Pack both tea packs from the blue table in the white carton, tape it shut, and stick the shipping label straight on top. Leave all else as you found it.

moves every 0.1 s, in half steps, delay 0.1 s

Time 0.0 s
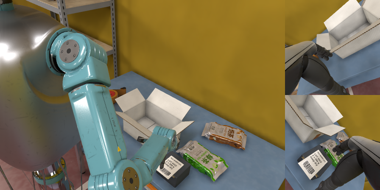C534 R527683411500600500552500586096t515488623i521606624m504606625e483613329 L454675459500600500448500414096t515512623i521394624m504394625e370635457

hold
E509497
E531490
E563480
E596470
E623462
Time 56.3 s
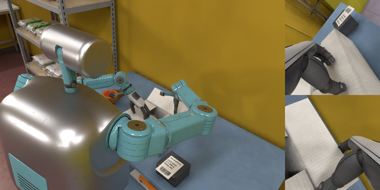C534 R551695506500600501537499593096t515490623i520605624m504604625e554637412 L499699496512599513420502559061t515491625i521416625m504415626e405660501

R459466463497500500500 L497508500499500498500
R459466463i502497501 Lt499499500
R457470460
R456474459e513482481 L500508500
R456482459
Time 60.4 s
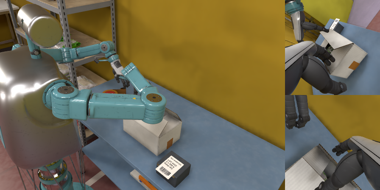C534 R500677509500600500563500578096t515490623i521604625m504604625e507629419 L472677541516598508441503581061t515491624i521416625m504415625e387650574

B502517491
hold
hold
hold
hold
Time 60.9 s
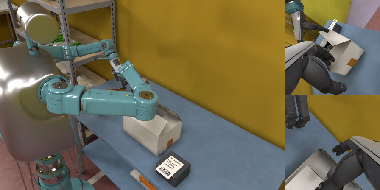C534 R498677512500600500566500576096t515490623i521604625m504604625e502629422 L471677545516598507444503583061t515491624i521416625m504415625e387650581

hold
hold
hold
hold
Lt500502500i500497500m500505498
Lt500509501i498490501m500522489
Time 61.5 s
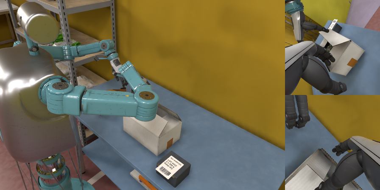C534 R498677512500600500565500576096t515490623i521604625m504604625e502629422 L471677545516598507444503583061t515491624i521415626m504415625e387650581

Lt500516500i496484500m501534472
Lt500518499i495483498m502532458
Lt500513498m501519466
Lm500507480
Lm501502491
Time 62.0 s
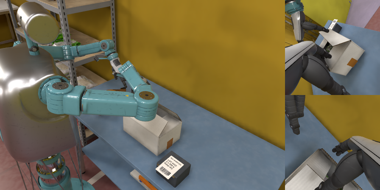C534 R498677512500600500565500576096t515490623i521604625m504604625e502629422 L471677545516598507444503583070t515511623i516396624m506456581e387650581

Lm501500495
hold
Rt501501500i500501500 Lm500500499
Rt522513503i501507497m500505500
Rt550542494i503523488m500517497
Rt557571476i504533479m500533489
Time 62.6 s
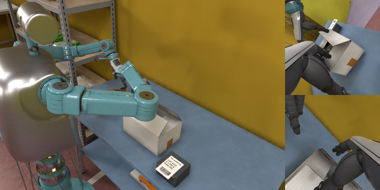C534 R498677512500600500565500576096t521492624i521605624m504605625e502629422 L471677545516598507444503583072t515512623i516396624m506456575e387650581

Rt531587457i504530477m500539480
Rt494576456m500526484
Rm500515488
Rt486518488i501506493m501504496
Rt492506498i500493503m501496503
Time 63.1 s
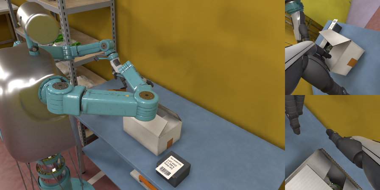C534 R498677512500600500565500576031t566597577i526638603m504649606e502629422 L471677545516598507444503583072t515512623i516396624m506456575e387650581

Rt499500501i499469511m501474514
Rt501496504i497449506m500451512
Rt504495505i498456498m500446502
Rt504495503i499473491m500461493
Rt504497501m500482493
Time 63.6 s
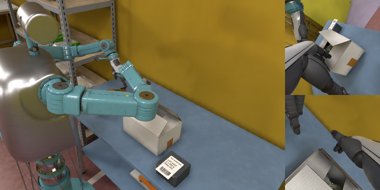C534 R498677512500600500565500576000t561599578i523591610m505602618e502629422 L471677545516598507444503583072t515512623i516396624m506456575e387650581

Rt501498501
hold
hold
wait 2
R508482495516504505500 L486514503494492506500t500492502i499503501
R516462489529508510500 L474528508488484512500t500487501i499509501
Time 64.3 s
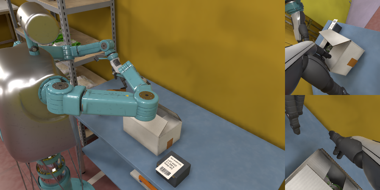C534 R498677512500600500565500576000t564596580i523580605m505584611e502629422 L471677545516598507444503583072t515512623i516396624m506456575e387650581

R521452485537512513500 L469536509485482514500t500484501i500512501
R522452487537510513500 L469536509483482513500t500488500i500512500
R523456488536510515500 L468538511483482513500t500489500i500510500
R522458487536510515500 L466538510483480516500t500488500i500511500
R522460487533510515500 L467536508483480516500t500489500i500511500
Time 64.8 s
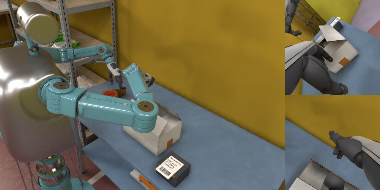C534 R503666510491595530572486568000t564596580i523580605m505584611e501630407 L463686547505600496432506573045t515494624i515412625m506456575e379655582

R522462487533508515500 L467536508485482514500t500496500i500503500m500500499
R521464489533508515500 L468536511485482514500t501483498i501516498m500500497
R521466489532508517500 L468538511485482514500t500499500i500503500m500500499
R521468489532506517500 L468538511485480514500t501492499i501511499
R521470489531506519500 L468538511485480514500t500506501i500496501m500500502
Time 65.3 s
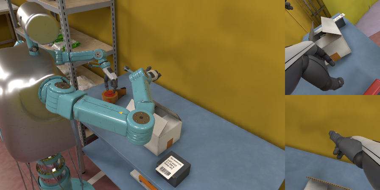C534 R508656508482580557580478556000t564596580i523580605m505584611e497631394 L454695549493598481419506559020t515477624i516428625m506456573e369659582

R521472489529506518500 L466536510485482514500
R522474490529504518500e488496474 L466538510483482516500
R522476490529504518500 L468538511483482516500
R520478491527504517500 L470534510486482512500
R513488494516502512500 L481522505490488508500
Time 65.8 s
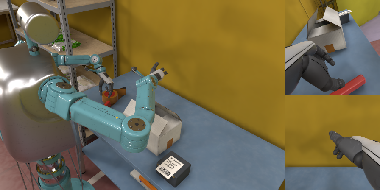C534 R513647506474559577586477546000t564596580i523580605m505584611e493631386 L445705551485593465410502544027t515482625i516424626m506456574e360662582

hold
R500498500502500501500
L500500500
hold
hold
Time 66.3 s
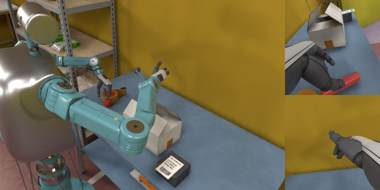C534 R514645506472551581587479544000t564596580i523580605m505584611e492632385 L443708551484590461408500539027t515483625i516424626m506456574e358663582

hold
R509494496512500507500 L495534485
R516486493521500515500 L488568469
R522482490526502518500 L485580463
R522482490528500519500 L487572467
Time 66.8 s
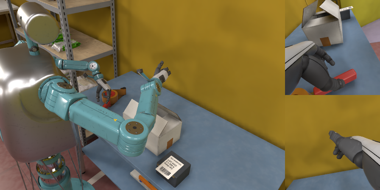C534 R516643505469541586589480542000t564596580i523580605m505584611e491632384 L441717547483590461408500539027t515483625i516424626m506456574e357666580

R521486492530500520500 L489564472
R520488494528500519500 L490554478
R512492496516500512500 L494532487
R505496499507500504500 L499512495
hold
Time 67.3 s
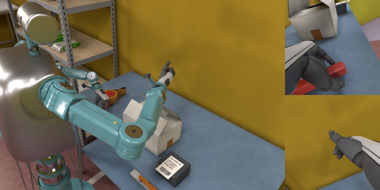C534 R520639503464518592591485538000t564596580i523580605m505584611e490635383 L439729542484590461408501539027t515483625i516424626m506457574e356672575

hold
hold
R508496495511498509500 Lt500493500i500506500
R516492493523498516500
R521492492528498519500 Lt500493500i500507500
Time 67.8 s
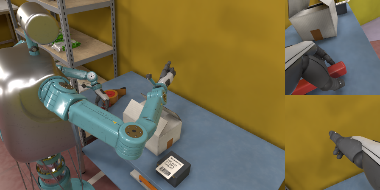C534 R521638503463511592591486538000t564596580i523580605m505584611e490635383 L439729542484591461408501539023t515480625i516427626m506457574e356672575

R520496494528496519500 Lt500494500i500507500
R519494495530496520500 Lt500495500i500507500
R519496495530496520500 Lt500495500i500507500
R518500497525492517500 Lt500495499i500507499
R515500498521488515500 Lt500495499i500502499
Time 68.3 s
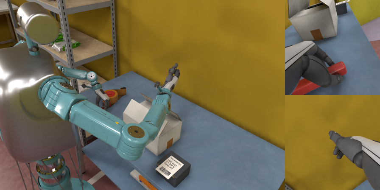C534 R526636501461481590592492539000t564596580i523580605m505584611e491638386 L439729542484591461408501539010t516471625i516436626m506457574e356672575

R513500498518486516500 Lt500492498i501510497
R511502497518484516500 Lt502477492i504525490m500500498
R513500498518484516500 Lt504464483i507537481m500500497
R511500502518488513500 Lt505460479i509540477m500500497
R498496511512508507500 Lt505460480m500500497
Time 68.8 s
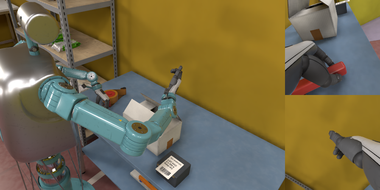C534 R529635500453461579587497550000t564596580i523580605m505584611e494640392 L439729542484591461408501539006t516469624i515439625m506456571e356672575

R485494521505526503500 L499494502m500500497e502490508
R477494526501534503500 L501454503m500500497
R475494527499536502500 L505410508t505463482i508537480m500500497
R475494527500536500500e479556511 L506386513503500499500t505462481i508537479m500500497
R476494525501536498500 L507382519t505465484i507534483m500500497
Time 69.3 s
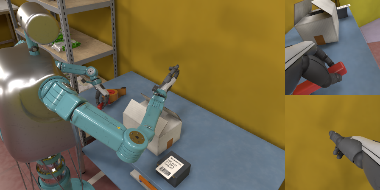C534 R526633506474456586596498528000t564596580i523580605m505584611e490650393 L439718543484591461408501539007t515469624i515439625m506456567e355668578

R476494528498536499500 L511386528t505462481i508537480m500500497
R478496529497536501500 L516390535t505460479i508538478
R478496529498536499500 L520394545m500499498
R478496529500538500500 L521398550t506460479
R477496530500538500500 L522398553500498500500
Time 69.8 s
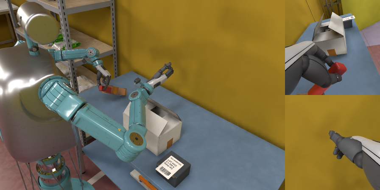C534 R521632513502456590600498496000t564596580i523580605m505584611e489659401 L443689552484591462408500538006t514469624i516440625m506456563e358657585

R477496530500536500500 L523398551498494499500
R475494529500536500500 L521398550493484500500
R475494529500536500500 L519398549488476500500
R477494530500536500500 L516402547486470501500
R477492530500536500500 L514406543484466500500e494462513
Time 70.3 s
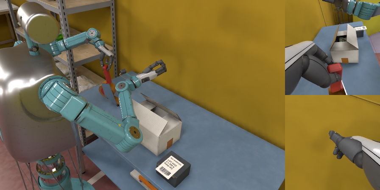C534 R516630521532457584593498464000t564596580i523580605m505584611e486668420 L448663564490588454404503526005t513467624i516440625m506455563e363647589

R477492530500536500500 L513410541482464499500e493462512
R478494529500532500500 L514412539482464499500
R484496518500520500500 L523424523485462498500
R493498508500508500500 L532438505488462497500t509463481
L540454480492462498500
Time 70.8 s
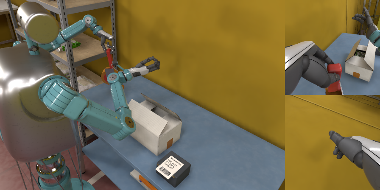C534 R512629527552457574581498442000t564596580i523580605m505584611e479672441 L454642573508581441400505493003t511465623i516440625m506455563e363639592

R501500498 L547464465493462496500
L551472458493460496500
L552472457493460496500
L552472457495460497500
L551472458495460497500
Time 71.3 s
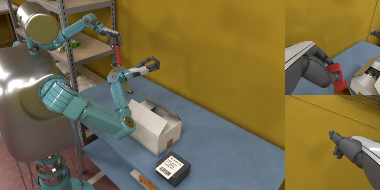C534 R512629527552457574581498441000t564596580i523580605m505584611e479673441 L467633563530577443409506460003t513466623i516441625m506455563e367636592

L549472457495460497500t510463481
L550472456493460496500
L551472454494460494500
L553472455494460494500
L552472457495460497500
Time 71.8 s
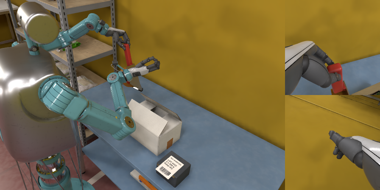C534 R512629527552457574581498441000t564596580i523580605m505584611e479673441 L481627553551573454429506430005t515468624i516441625m506455563e382632588

L552472457495460497500e583466459
L550472456495460497500e583462452
L551472454493460496500e581464444
L551472454493460496500e580464434
L553472455493460496500e575458426
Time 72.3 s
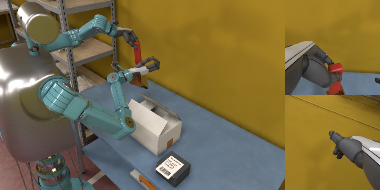C534 R512629527552457574581498441000t564596580i523580605m505584611e479673441 L495620542566569472458503409006t515469624i516440625m506455563e403624577

L553472455495460497500e565444423
L549474457495464497500e558444420
L528482473498476496500e535466446
L509492489t509460479i508537479e513488478
L499496502e501498498
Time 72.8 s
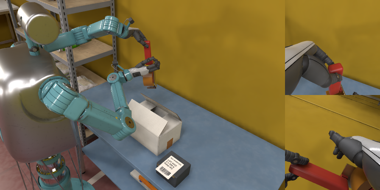C534 R512629526552457574581498441000t564596580i523580605m505584611e479673441 L507614533573567489485500401007t516469624i516440625m506455563e419613558

Le499498502
hold
hold
hold
R509488517498496487500
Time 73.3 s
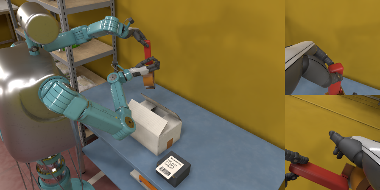C534 R512629527552457574581498442000t564596580i523580605m505584611e479673441 L507614533574567489485501401007t517469624i516440625m506455563e419612558

R514476534496490476500e525472506
R510472548496492479500e519468523
R500476554497496489500e503476542 Lt506459478
R491478558500498496500e491482553 L497498501498500499500
R491482553
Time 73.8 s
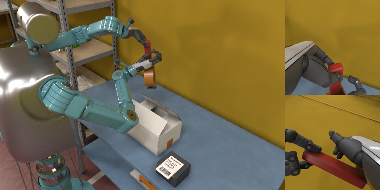C534 R513623537542452577583486446000t564596580i523580605m505584611e482667446 L507614533574567489485501401007t517469624i516440625m506455563e419612558

R495490532
R498496511
hold
hold
hold
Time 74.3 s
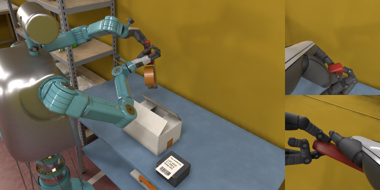C534 R513621543542452577583486446000t564596580i523580605m505584611e480665453 L507614533574567489485500401007t516469624i516440625m507455563e419613558

Ri499487493m500485492
hold
Ri500488492m500486492
Ri500490491m500489490
Ri500500501m500490490
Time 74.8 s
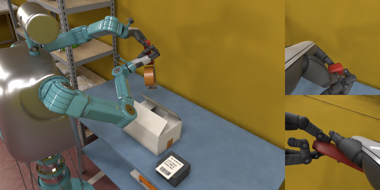C534 R513621543542452577583486446000t564596580i523567597m505568602e480665453 L507614533574567489485500401007t516469624i516440625m507455563e419613558

Rm500491489 L500496500
Rm500493489
Ri500502501m500494489
Ri500498498m500496494
Ri500497498m500499499
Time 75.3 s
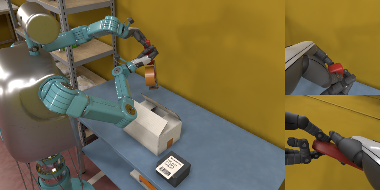C534 R513622543542452577583486446000t564596580i522568599m505555584e480665453 L507614533574567489485500401007t517469624i516440625m506455563e419612558

Rt498501499i500496497m500499498 Lt505460479
Ri500496497
Rt496502499i500496496m500499497
Rt495502499i500495496m500499497
Rt495502499i500495495m500499496
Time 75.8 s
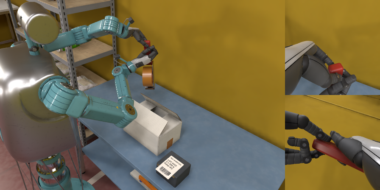C534 R513621543542452577583486446000t561597579i522563595m505553582e480665453 L507614533574567489485500401007t516470624i516440625m506455563e419612558

Rt496502499i500495495m500499496
Rt497501500i500495494m500499495
Ri500495494m500499495
Rt498501500i500495493m500499495
Ri500496494m500499494
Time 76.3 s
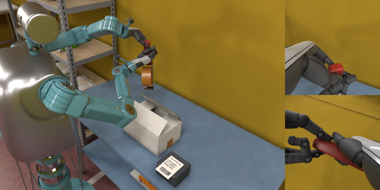C534 R513621543542452577583486446000t556599578i523556588m505551577e480665453 L507614533574567488485500401007t516470624i516440625m506455563e419613558

Rt502500500i500496494m500499494
Rt505498501i500497494m500499494
Rt507497501i500497494m500499494
R499500497t507497501i500497494m500499494
Ri500497494m500499494
